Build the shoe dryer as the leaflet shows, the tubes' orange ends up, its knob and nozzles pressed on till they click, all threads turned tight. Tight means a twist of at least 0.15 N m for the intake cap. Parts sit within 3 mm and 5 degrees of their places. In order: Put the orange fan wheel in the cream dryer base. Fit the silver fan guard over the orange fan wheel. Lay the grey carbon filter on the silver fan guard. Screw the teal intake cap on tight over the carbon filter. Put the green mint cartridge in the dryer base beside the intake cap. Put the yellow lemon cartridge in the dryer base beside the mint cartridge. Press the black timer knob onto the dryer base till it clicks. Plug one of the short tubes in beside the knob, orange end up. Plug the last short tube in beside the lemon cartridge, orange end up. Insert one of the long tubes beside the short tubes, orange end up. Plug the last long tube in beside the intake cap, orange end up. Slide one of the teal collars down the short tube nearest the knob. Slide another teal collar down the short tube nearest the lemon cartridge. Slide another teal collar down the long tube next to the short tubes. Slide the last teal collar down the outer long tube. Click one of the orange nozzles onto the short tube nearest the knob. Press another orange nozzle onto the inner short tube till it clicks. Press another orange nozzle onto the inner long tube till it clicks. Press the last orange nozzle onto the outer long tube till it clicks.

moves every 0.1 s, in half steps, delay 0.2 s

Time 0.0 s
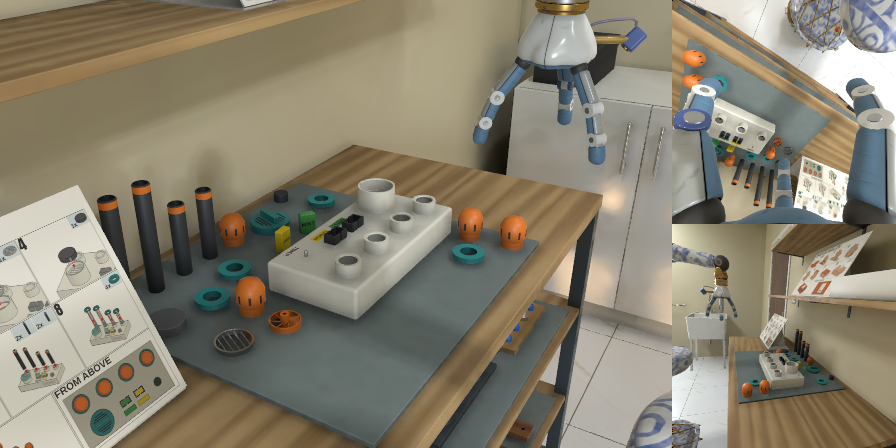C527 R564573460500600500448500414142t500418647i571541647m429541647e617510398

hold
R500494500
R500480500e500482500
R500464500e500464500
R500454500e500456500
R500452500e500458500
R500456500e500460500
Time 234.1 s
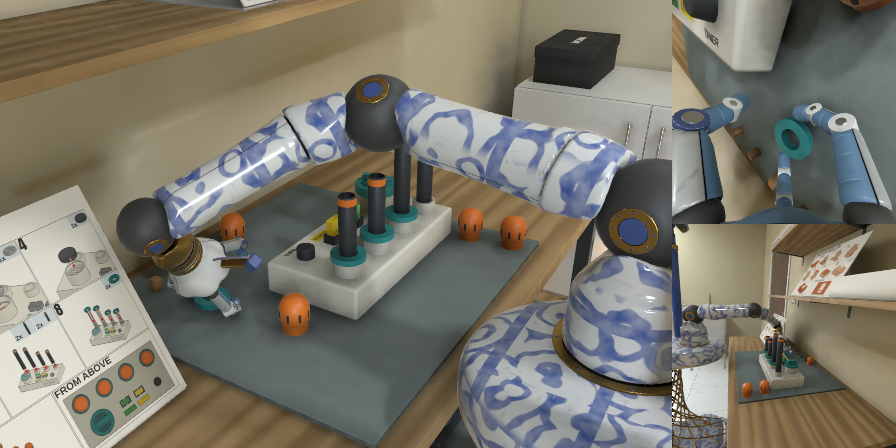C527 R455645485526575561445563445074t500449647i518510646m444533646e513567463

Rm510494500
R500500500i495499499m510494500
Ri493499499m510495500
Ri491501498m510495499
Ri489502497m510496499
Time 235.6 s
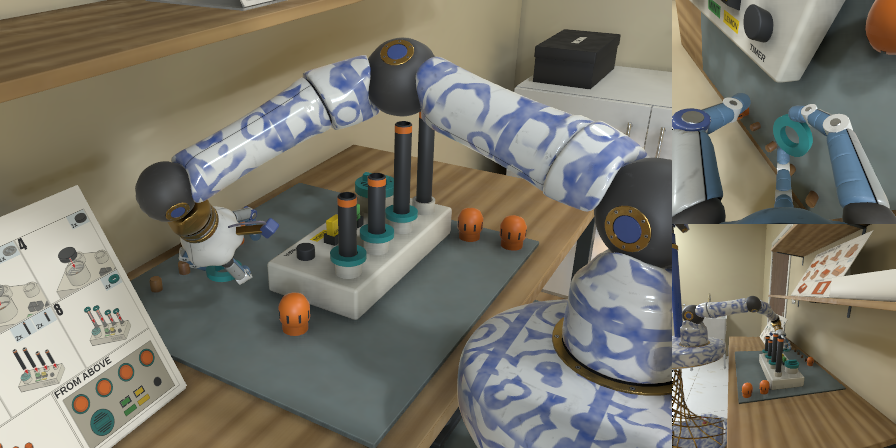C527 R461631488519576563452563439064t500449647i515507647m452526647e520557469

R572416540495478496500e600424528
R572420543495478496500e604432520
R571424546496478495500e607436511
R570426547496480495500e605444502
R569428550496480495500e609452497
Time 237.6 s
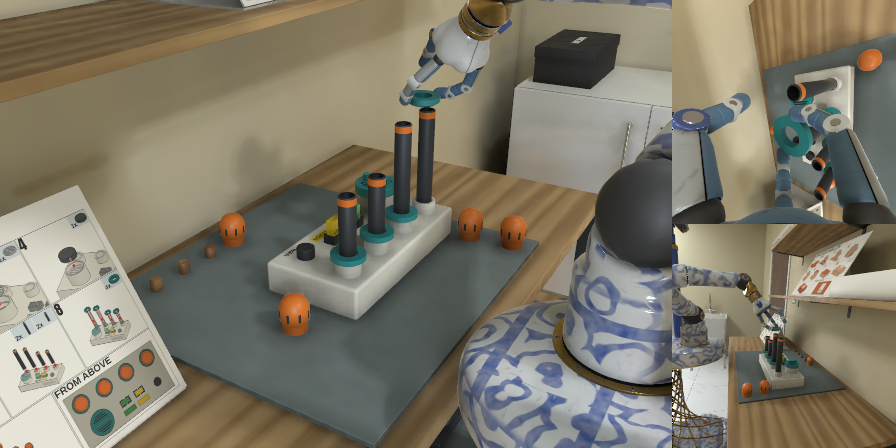C527 R538578531466575556512563423064t500449647i515507647m452526647e633537464

R500504500
hold
hold
hold
R505502516
R509504534499500498500
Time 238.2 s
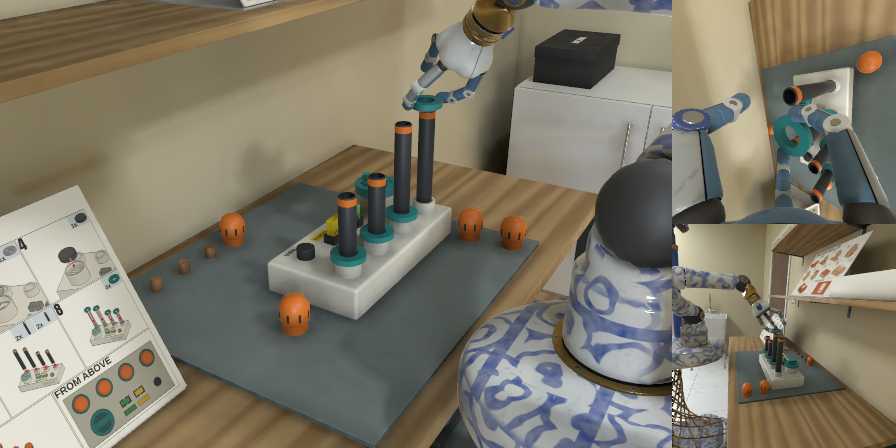C527 R538580532465575556513563424064t500449647i515507647m452526647e635539464

R509506544497500500500
R507506542497500500500
R509506534e495516516
R507508525
R505514516500500500500
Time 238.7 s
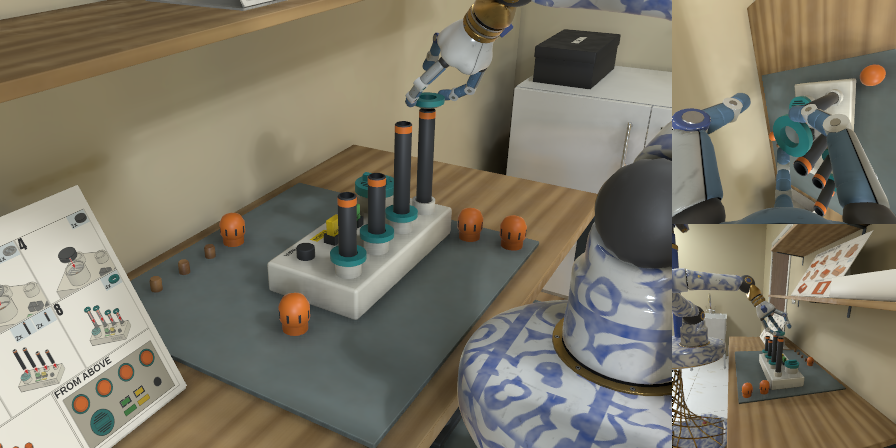C527 R540581541465577554514561422064t500449647i515507647m452526647e633541467

R501518507
R498522501
R499524498
R502522499
R500522500
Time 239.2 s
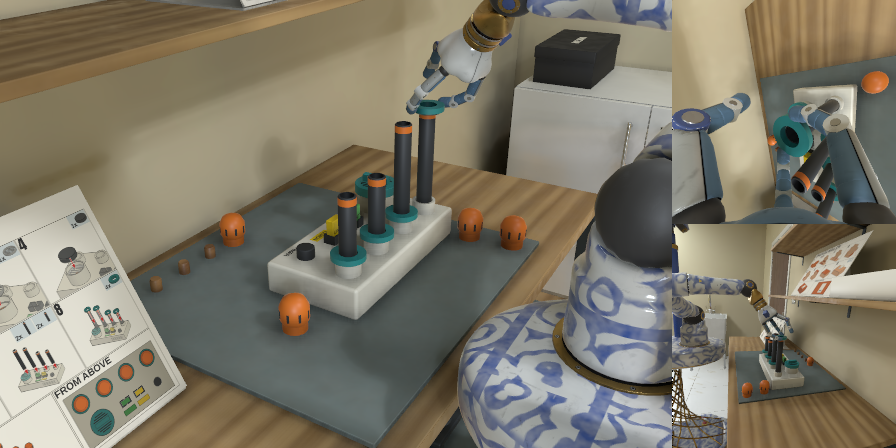C527 R541586544465577554514561422064t500449647i515507647m452526647e633545469

R500528500
R500540500e503520508
R502558499e505526509
R500572500e506532511
R499576498e504536512
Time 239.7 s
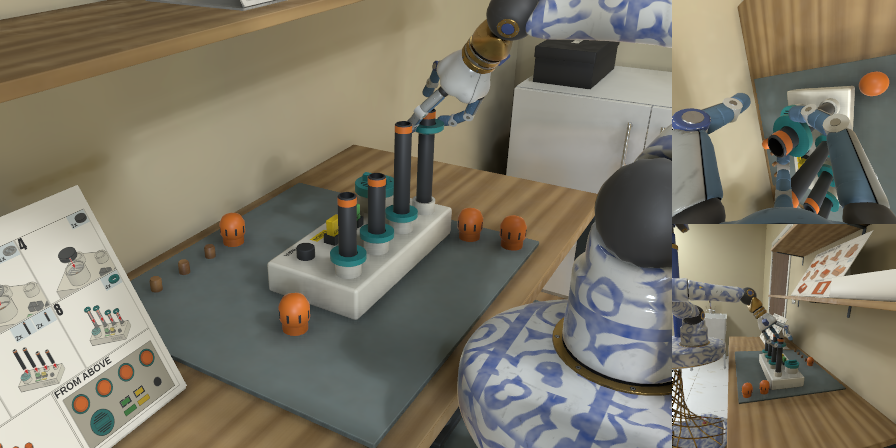C527 R541596544466577554514561422064t500449647i515507647m452526647e634548470

R499580498e503540513
R502578499e504542512
R502570499e501538512
R499556498e500532510
R499542498
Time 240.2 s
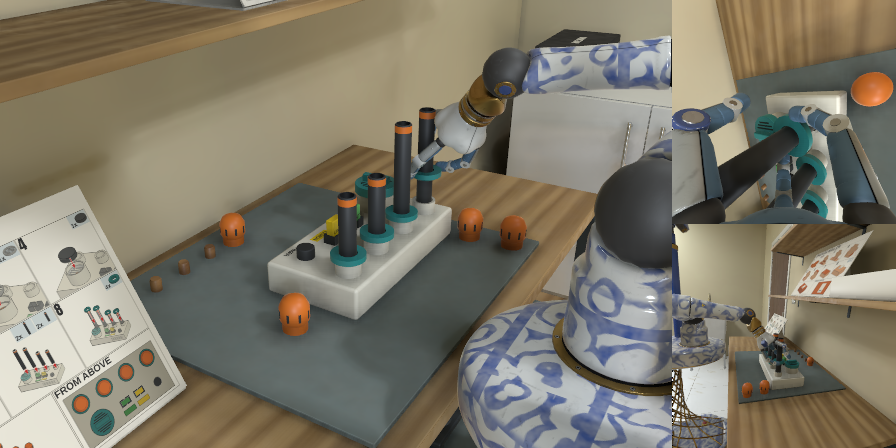C527 R541617544465577554514561422064t500449647i515507647m452526647e635558473

R500528500
R500516500
hold
hold
hold
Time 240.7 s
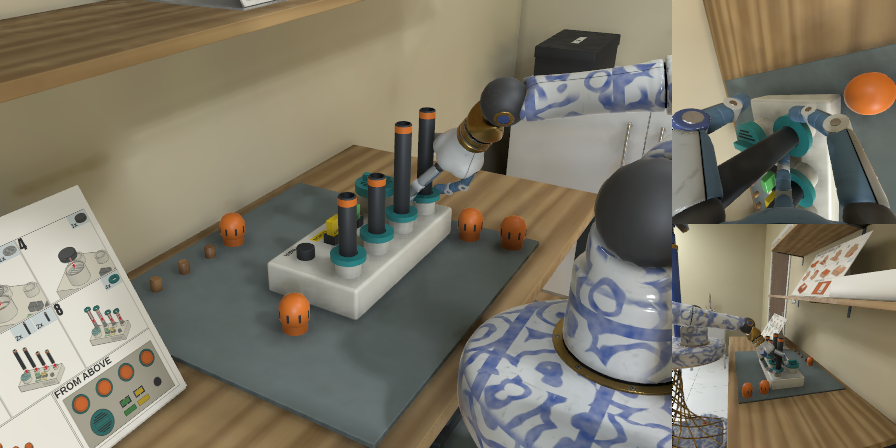C527 R541626544465577554514561422064t500449647i515507647m452526647e635564475

hold
Ri504502500m493504500
Rm490506499
Ri504502499m490506499
Ri503502500m492505499
Ri501502500m498502500
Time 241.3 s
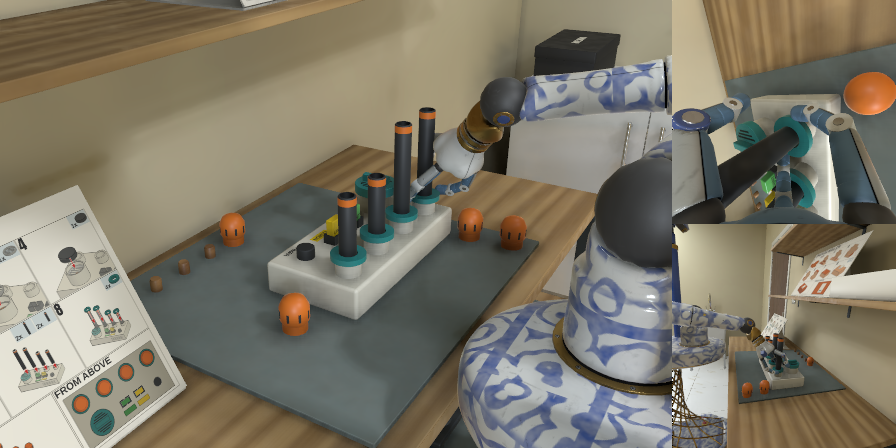C527 R541626544466577554514561422071t500449647i517508646m446530647e635564475

Rm501500500
hold
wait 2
R509488488
R517480477
R520488477e523492477
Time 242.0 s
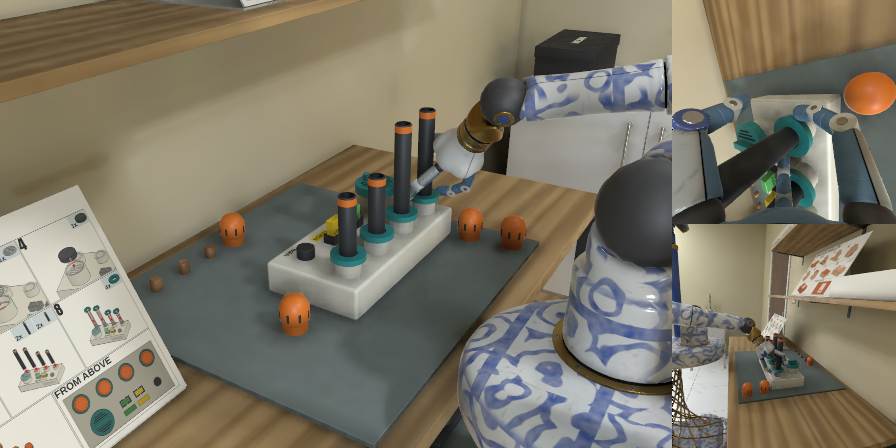C527 R541626544466577554514561422075t500449647i518510646m443532646e635564475

R520500487e521504481
R521506491e519506482
R523506490
R523502487
R522498486
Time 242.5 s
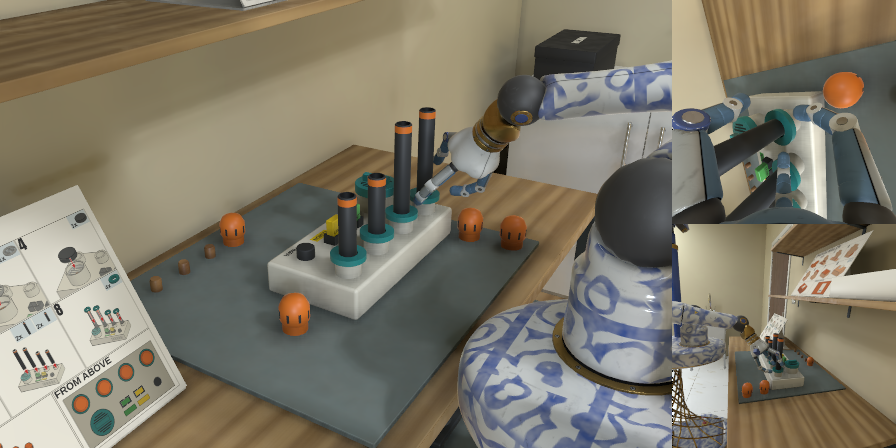C527 R547624539465576554514562422075t500449647i518510646m443532646e640563470

R514498489
hold
hold
hold
R503502500494498495500t500503500i515509500m504498500
R504504502489496489500t500509500i516510500m509496500
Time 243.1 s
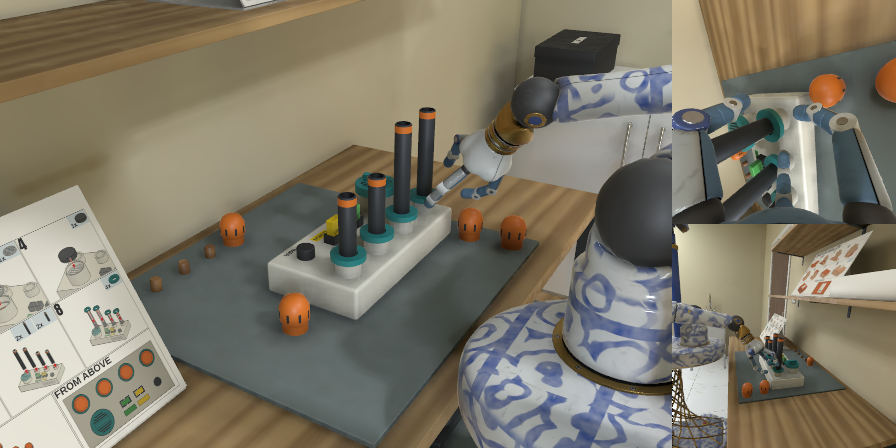C527 R551624536466577554514561422075t500449647i518510646m443532646e644562465

R508506504481496482500t500510500m512494500e473472521
R514510505474494477500t500505500m512494500e464474528
R515514506468490472500t500503500m511493500e453476537
R516518508462486471500m511493500e444486546
R516518508461486472500t500505499i495497499m504497500e443498547
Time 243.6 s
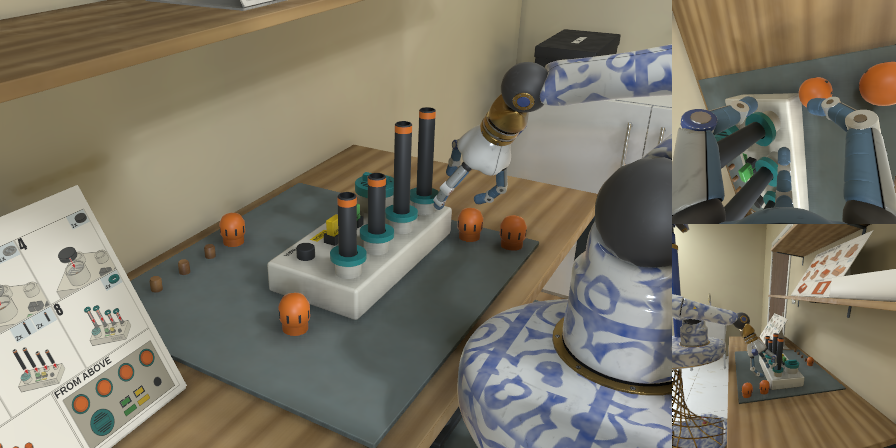C527 R553626537474587542524548416073t500458647i534519646m454527646e638556470

R519520508461486472500t500515496i483490495m515491497e440510549
R515526506467488477500t500499500i501501500m503499500
R509528505477492483500t500495501i506503502m501500501
R507526502486494488500
R501522502
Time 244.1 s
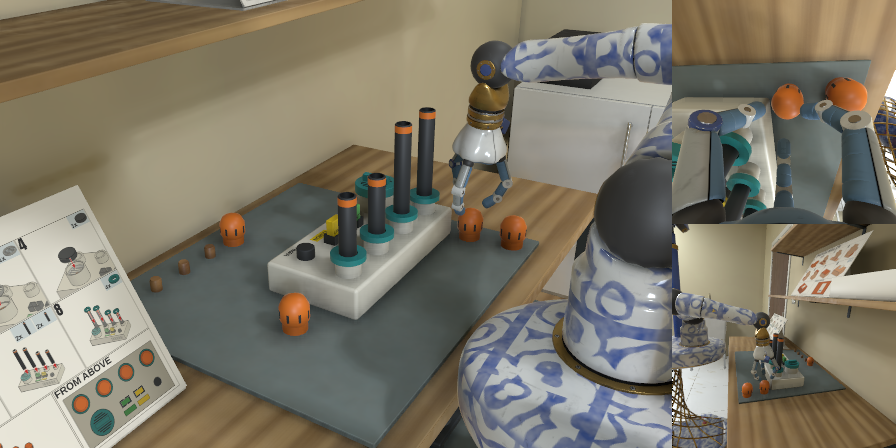C527 R558632538494600506543508410048t500468645i525514644m469518645e623557482

R503512500499500498500
hold
R500500500
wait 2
R498510504502500499500
R496520508
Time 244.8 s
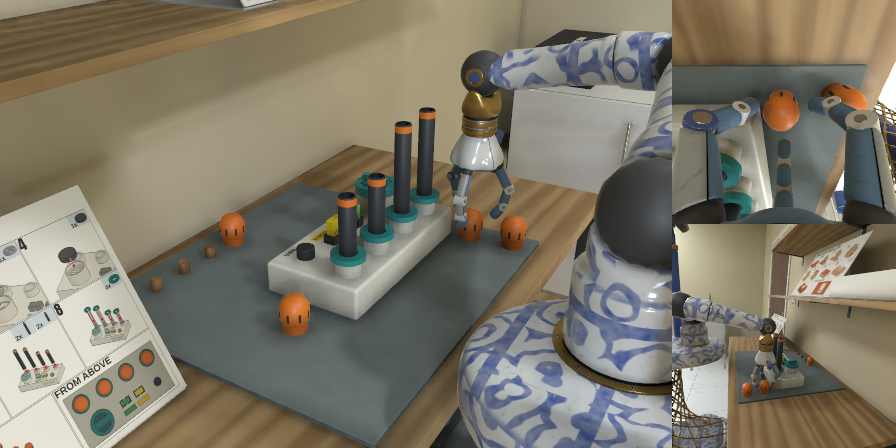C527 R559637538500600499546500411063t500460646i534520647m466520647e619559485

R496522505
R498518501
R500512500
R500506500
hold
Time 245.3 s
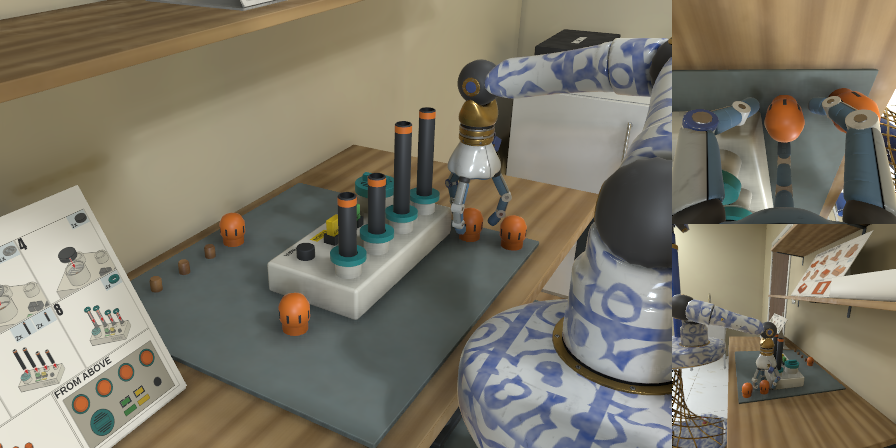C527 R558641539500600500546500411063t500460646i534520647m466520647e618561486

hold
Rt500504500i495498500m504497500
hold
Rt500504500i495497500m504497500
Rt500504500i495497500m505498500
Rt500504500i495497500m505498500
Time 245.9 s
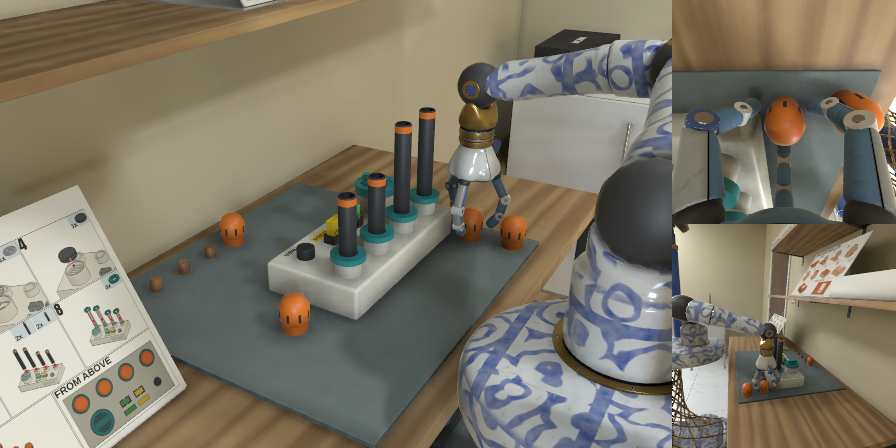C527 R558642539500600500546500411057t500463646i531518647m468518647e618561486

Rt500504500i495497500m505498500
Rt500504500i495497500m504497500
Rt500504501i495497500m504497500
Rt500504501i500500499m500500499
Rt500504498i493496497m507496497
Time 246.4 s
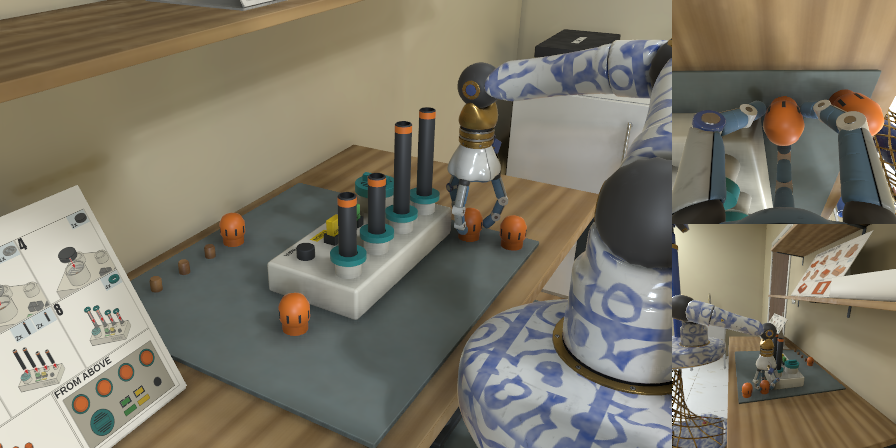C527 R558642539500600500545500411044t500469646i525514647m474515647e618561486

Rt500514494i480488490m520489491
Rt500523489i469482482m531482483
R500490497t500526488i467481479m533482480
R499470496500498500500e504488495
R496452478502496499500i468482480e509474488
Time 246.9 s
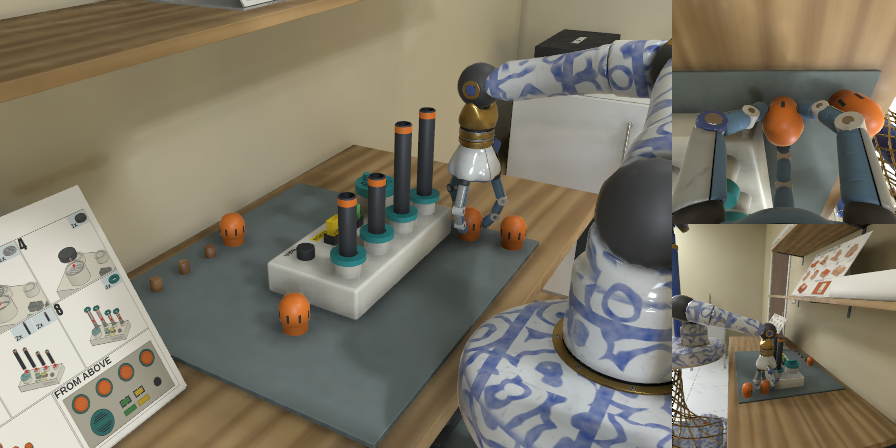C527 R558642539500600500546500411039t500471646i523513646m476514646e618561486

R490442452502494499500e517460479
R485438425500492500500e522454473
R479438408500488500500e523450467
R470438402499488498500e512450470
R458438406499488498500e497454480
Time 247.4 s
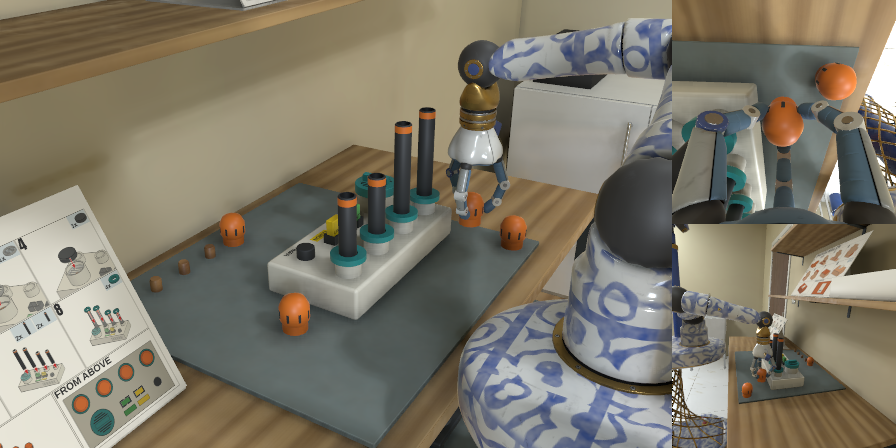C527 R556630529501600501549501413039t500472646i523513646m476514646e622553481

R444436412497486500500
R435434419497486500500
R426434428499486498500
R417434435499486498500e440466511
R410438446497488500500
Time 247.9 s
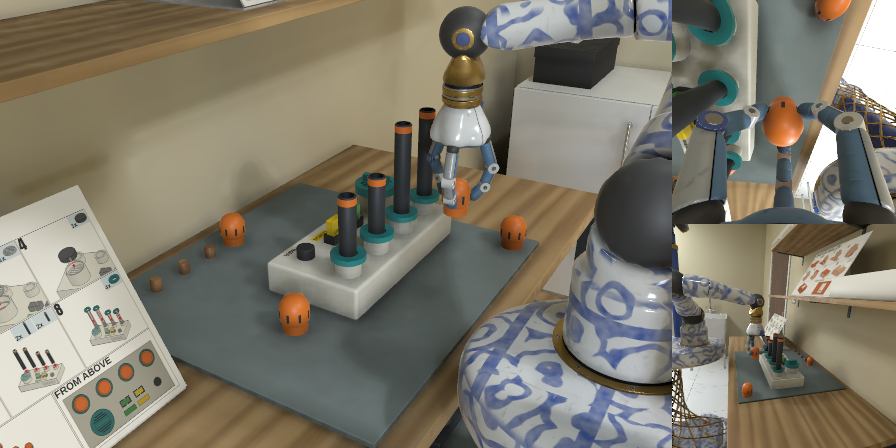C527 R544612504502600503560501420039t500472646i523513646m476514646e620539476

R404440455497488502500
R401444463497488502500
R401452470497490502500
R413466479497492502500
R432480484497494502500
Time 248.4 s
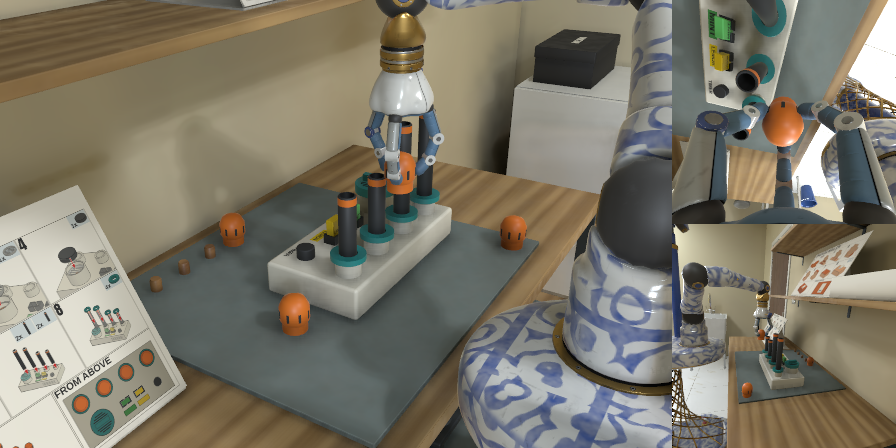C527 R519595489502600502569500428039t500472646i523513646m476514646e599530479

R453494491500494503500
R476508496
R490510497
hold
R500502500
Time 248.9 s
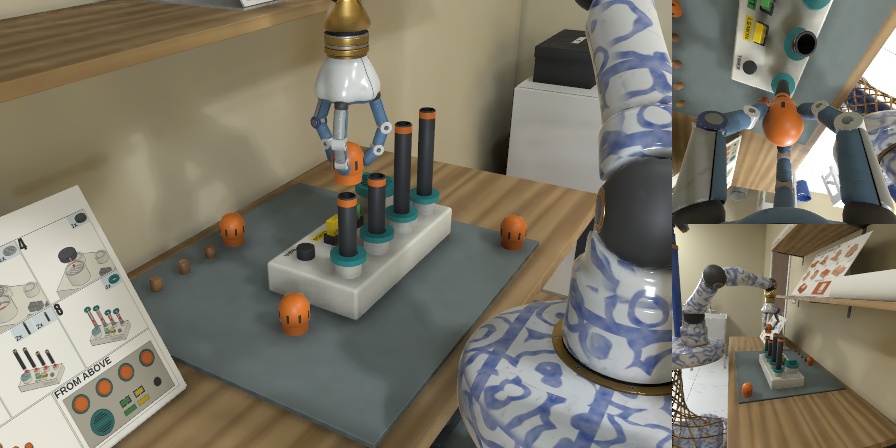C527 R503591485501600500573500432039t500472646i523513646m476514646e584529481

hold
hold
hold
R500502500498500501500t500531483i461478472m538478473
R503506500t500533481i460477469m540477470
R504508499498500501500
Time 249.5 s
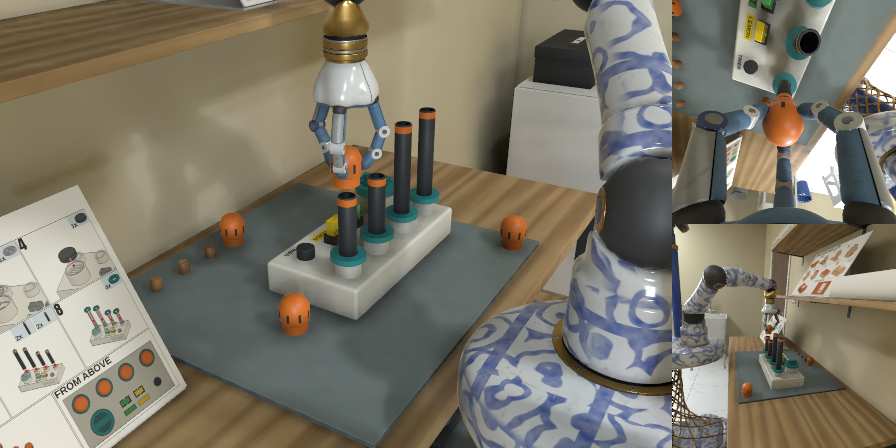C527 R502592485500600501573500432039t500472646i523513646m476514646e584529481

R502510499498500501500
R500510500
R500510500
R500510500
R500508500e501510507
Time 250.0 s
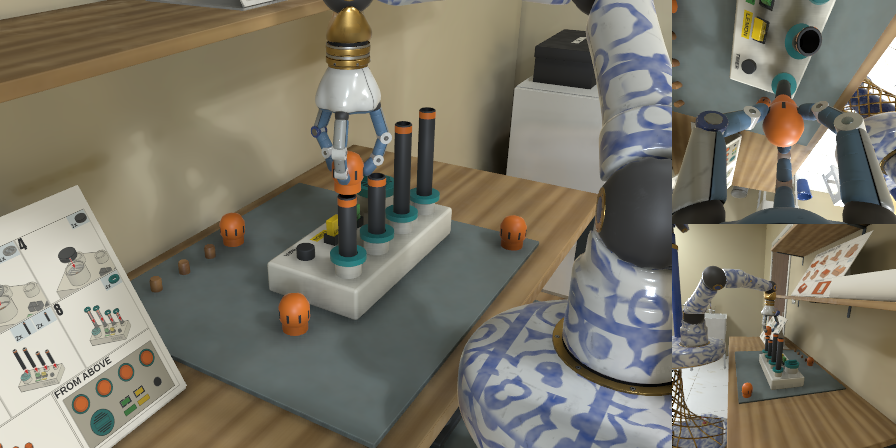C527 R503594485499600499573500432038t500473645i522514646m476514646e585531482

R500510500
R500510500
R500510500
R502510499
R502510499
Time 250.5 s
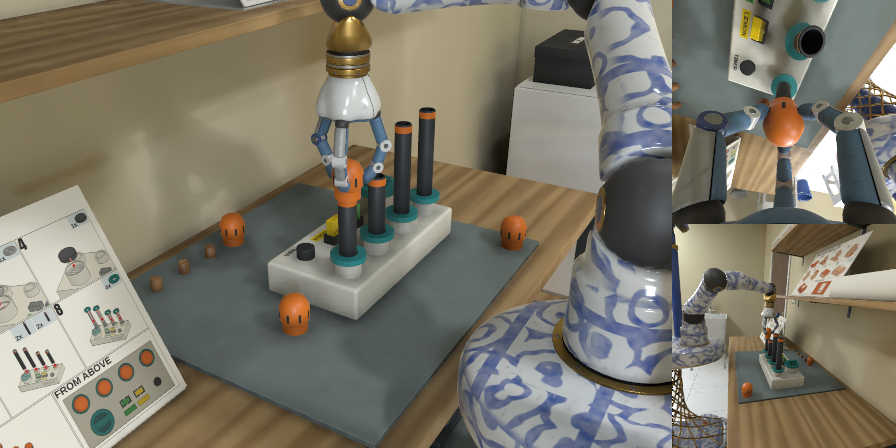C527 R503597485499600499573500432038t500473645i522514646m476514646e585532483

R500514500
R500516500
R500518500
R501520502
R501524502
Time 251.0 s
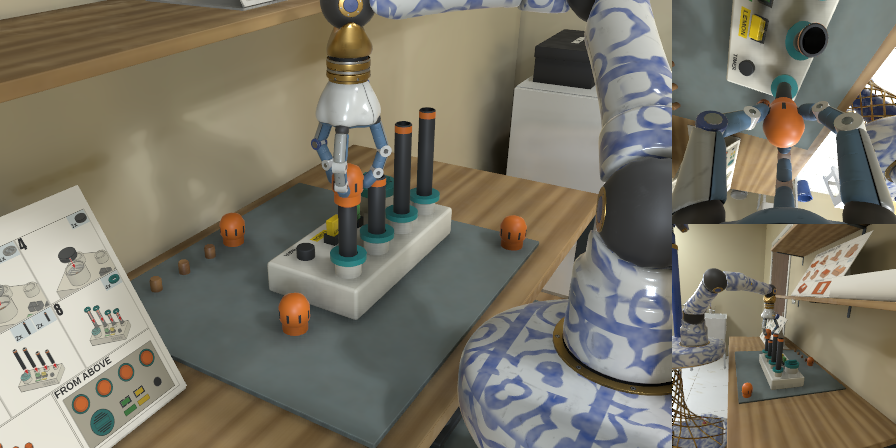C527 R503599485499600499573500432038t500473645i522514646m476514646e585533484

R500522500
R500524500
R501524502
R498500501500500500500
R498500501
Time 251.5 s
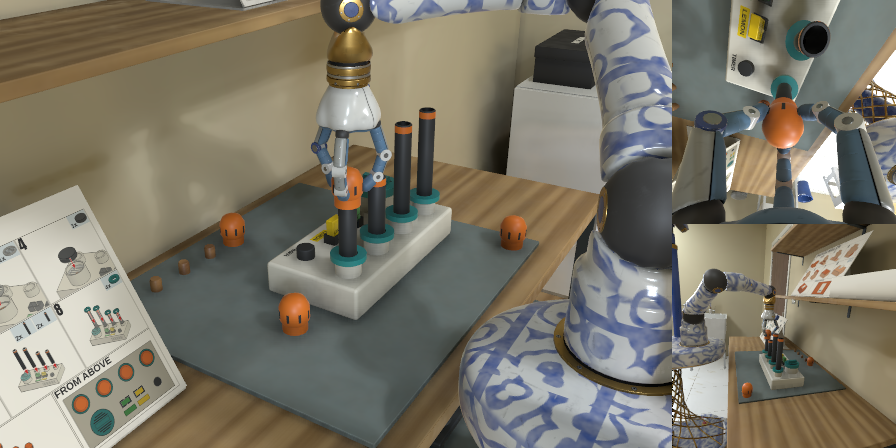C527 R503600485499600499573501432038t500472645i522513645m476514645e585533484

hold
hold
hold
hold
R503502500499500498500t500529486i464478474m538479474
R501498502t500514495i481489492m519489492
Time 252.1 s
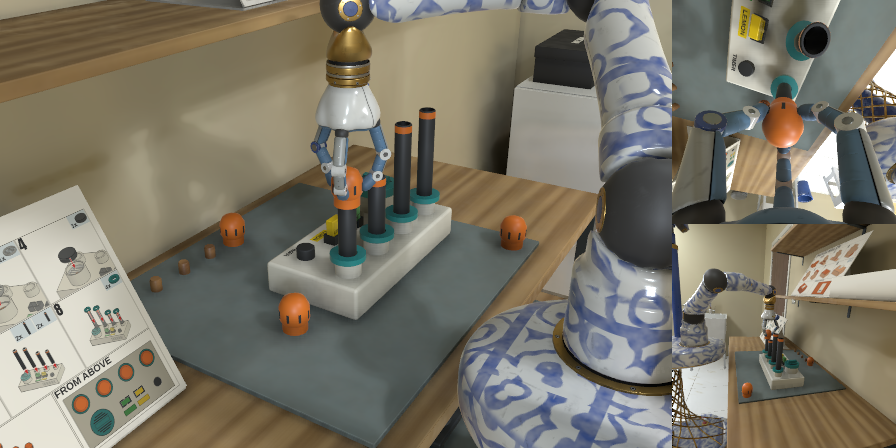C527 R503600485499600499573500432038t500472645i522513645m476514645e585533484

R500496500t500499500i499500500m500500501
R500490500i500501500m499500500
R500476500t500499499i501501499m499501499
R500466500t500499499i501500499m499501499
R498462494497498500500t500497500i502501500m498501500
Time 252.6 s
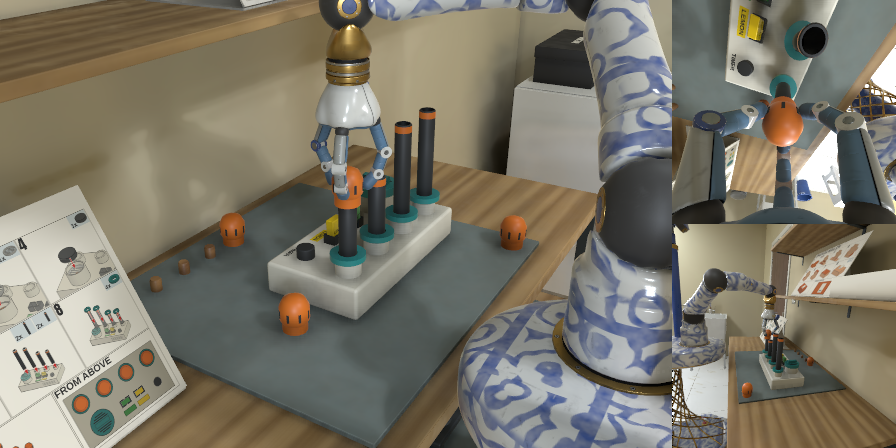C527 R503599485500600499573499432042t500470645i524515646m474514647e585533483

R495464484495498496500t500490501i511506500m492505500
R489480463492498493500i510505501
R480504442488496491500t500494501
R465532429489494493500m498502500e450514511
R452554421492496496500t500500501e439522512
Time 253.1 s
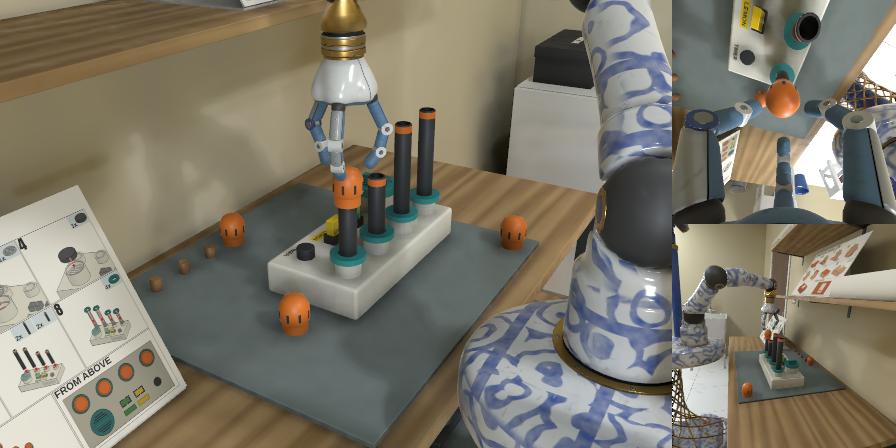C527 R502591481502600495574495433059t500461646i532519646m467518646e582529481

R445568429496496501500e436524509
R445576442498496504500e439530509
R454580467496496505500
R465582494494496505500
R476586521491498505500
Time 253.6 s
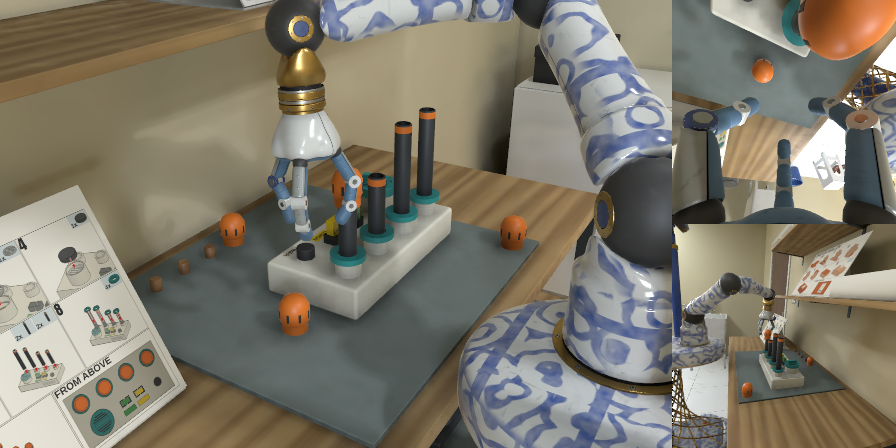C527 R489606461505599490577489437064t500460647i534520647m466520646e566535484

R487588538490498503500
R494578535491498502500e500562526
R497564522495500504500
R499544508
R500526503498500501500
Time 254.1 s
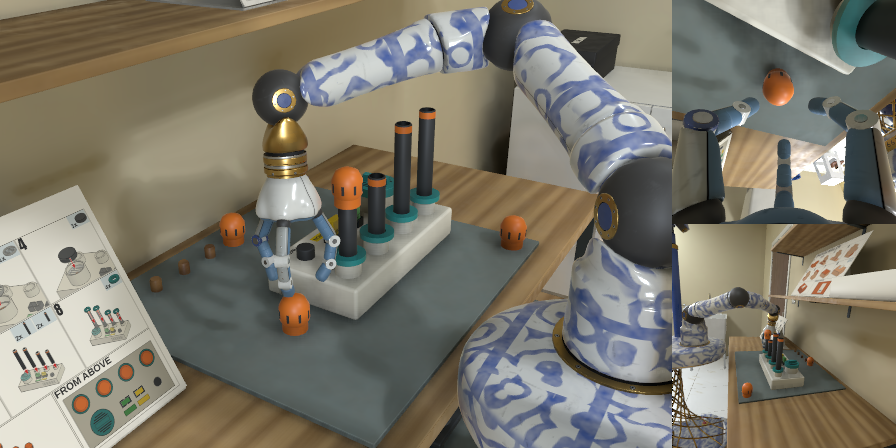C527 R483629466504598481579485440064t500460647i534520647m466520646e560550490

hold
R500502500
hold
hold
hold
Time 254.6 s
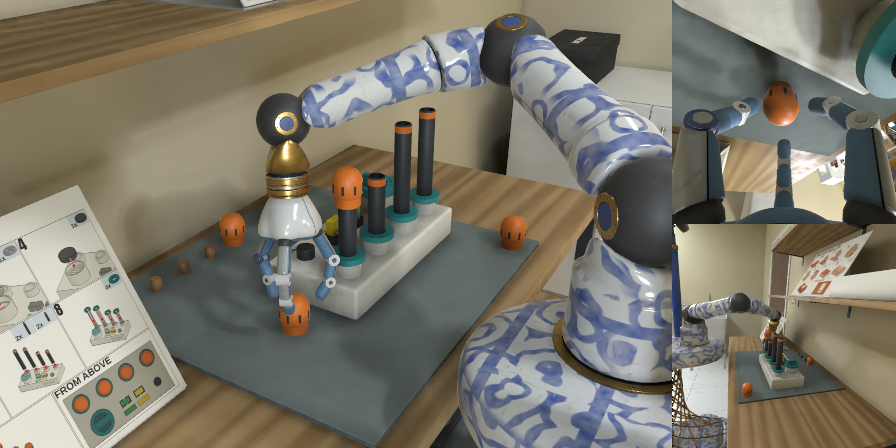C527 R483636467503598480579485440064t500460647i534520647m466520646e560555491

R498514504503500500500
R496528505
R498528504501500502500
R500524503
R500514500
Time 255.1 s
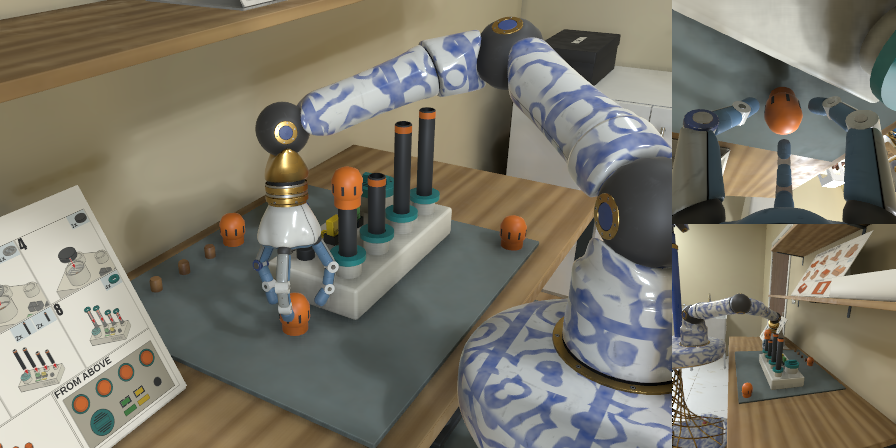C527 R482640468503598481579486440064t500460647i534520647m466520646e559556491

R500506500
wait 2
R500500500
hold
Rt500503500i497498500m502499501
Rt500505500i496497500m504498501
Rt500505500i496497500
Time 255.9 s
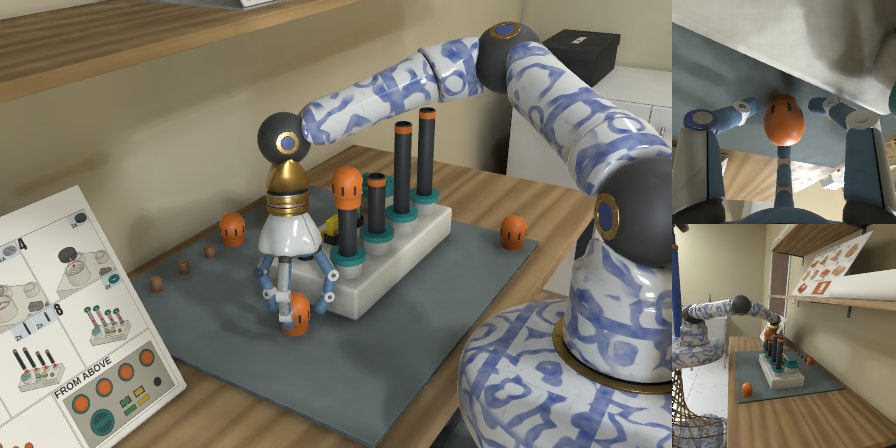C527 R482642468502598481579487440063t500460647i534520647m466520646e558557492

Rt500505500i495497500m505497500
Rt500505500i495498500m505497500
Rt500505500i495498500m505497500
Rt500505500i495498500m505497500
Rt500505500i496497500m505497500
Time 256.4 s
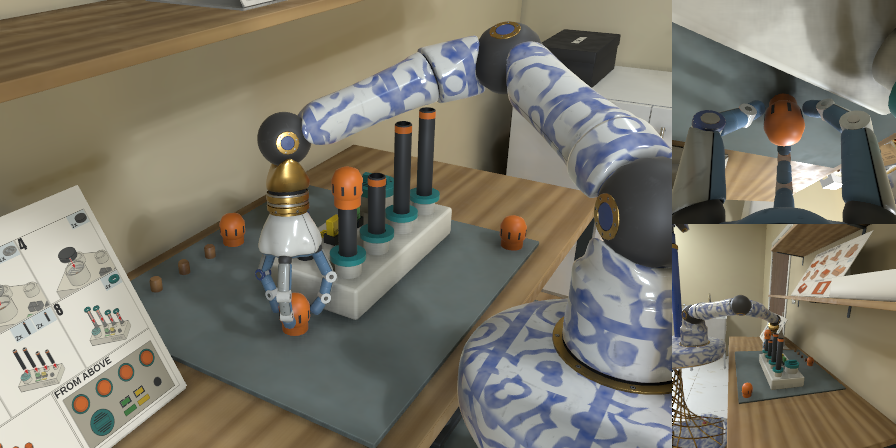C527 R482642468502598481579487440048t500468647i528516647m472517647e558557492

Rt500501500i499499500m501499500
Rt500510496i487492494m513492494
Rt500520491i475485486m525485486
Rt500527487i467481479m533481479
R500496500i468481480
R499478496500502500500m531482481
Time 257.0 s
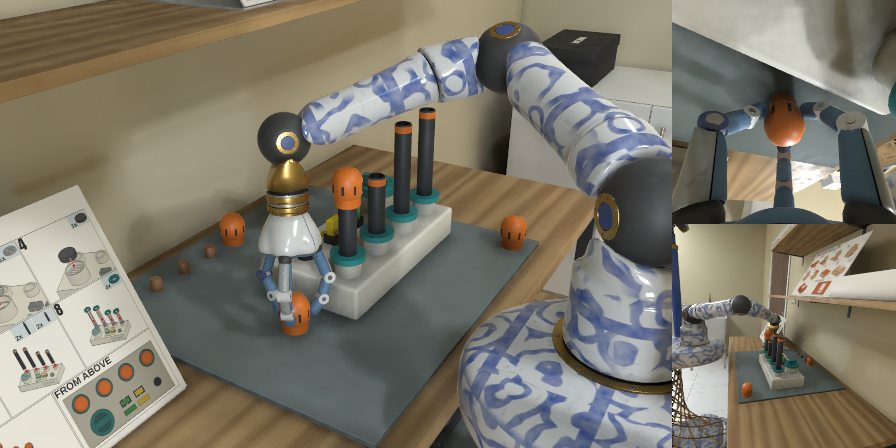C527 R482642468502598481579487440040t500472646i524514646m476514646e558557492

R500456490500504500500
R498430471500508500500e507462489
R496412455500512500500e505452484
R498408451500514500500e505446481
R504410456500514500500e510446480
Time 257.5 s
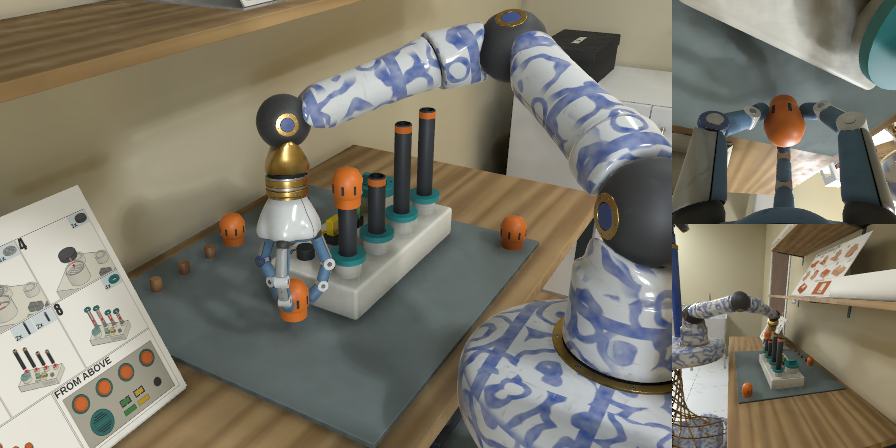C527 R482633465501598481577487437039t500472646i524514646m476514646e559552490

R522410476500514500500e528448481
R538406496500514497500e547448482
R553406520500516497500e562452482
R562408538499516496500e573458484
R570414552499514496500e576468484
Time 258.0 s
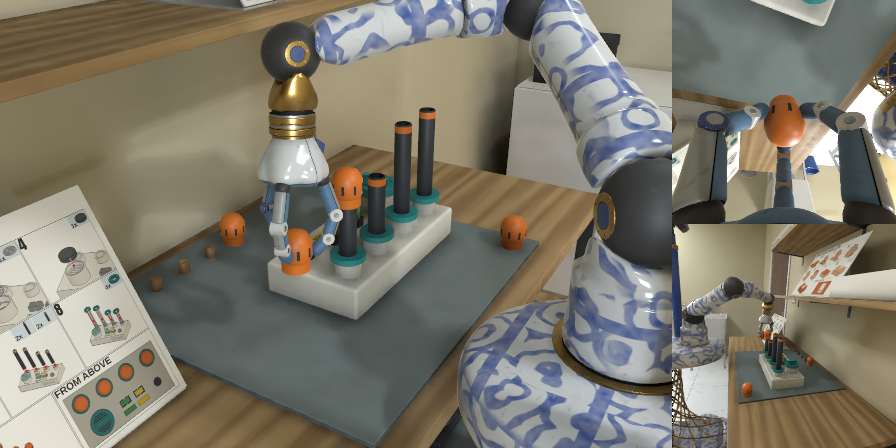C527 R486607456499599483568488427039t500472646i524514646m476514646e566536485

R572424560500514497500m531483482e573476484
R568434571500516497500
R564444582500516497500
R551464589499516498500
R538486595497516500500
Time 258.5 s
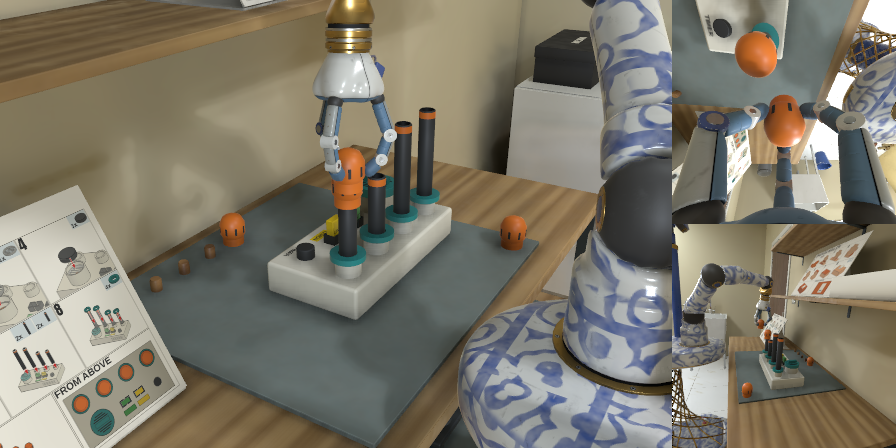C527 R504585471498599484556488418039t500473646i524514646m476514646e587528480

R523510598498514501500
R514530596500514503500
R509544577500514503500e501536524
R504548555501510502500
R502538529501506502500
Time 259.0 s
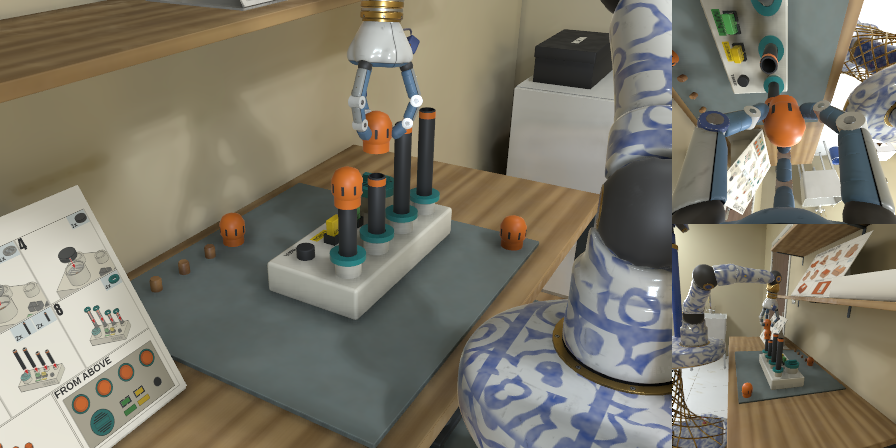C527 R513583496494598482543486411039t500473646i524514646m476514646e594532482

R501524512500504500500
R502512503
hold
R500500500
hold
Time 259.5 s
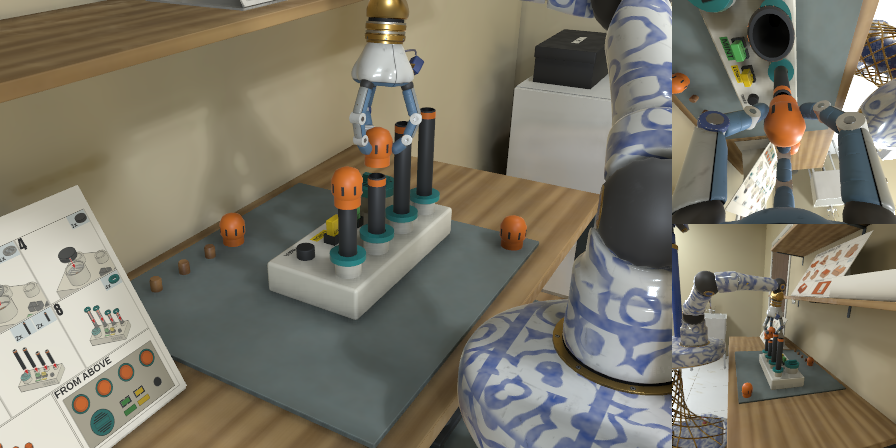C527 R514592503493598482538486409039t500473646i524514646m476514646e594537485

hold
R499502498503500500500t500532482i462477472m538480473
R499506498507500499500t500533481i461476470m540479471
R499508498506500498500i460476469
R499508498504500499500
R499510498
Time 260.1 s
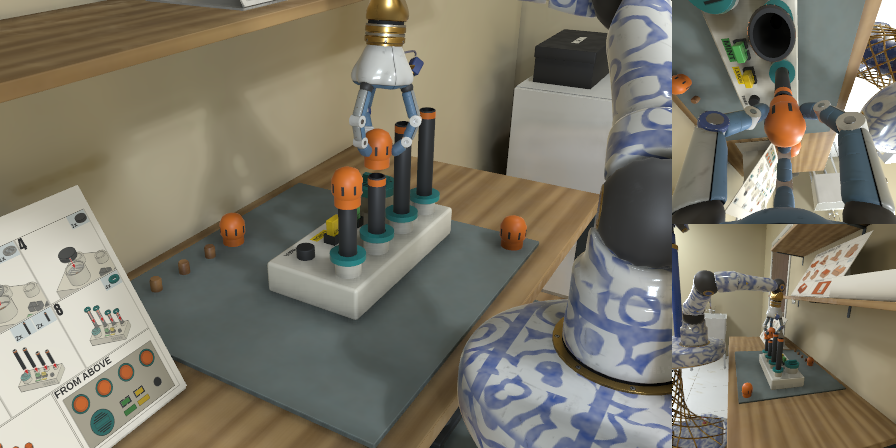C527 R514592503493599485538489408038t500473645i524514646m477514646e595536484

R502510499
R500510500
R500510500
R500510500
R500508500
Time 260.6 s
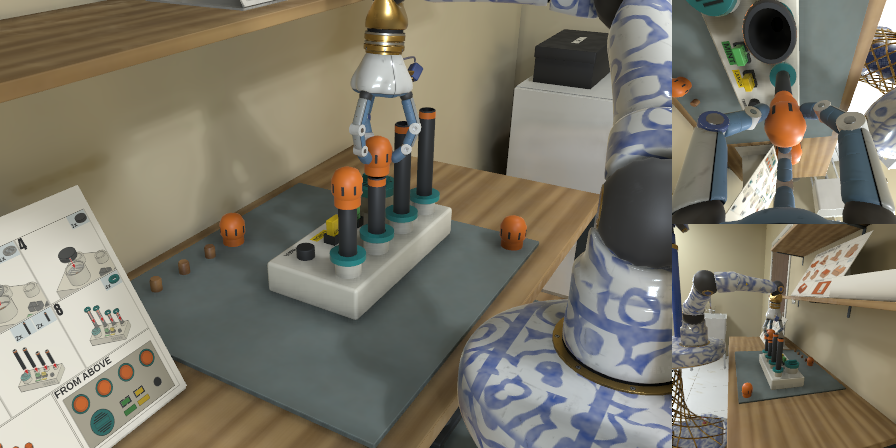C527 R514595503493599487538490408038t500473645i524514646m477514646e595536484

R500508500
R500510500
R500510500
R500510500
R500514500
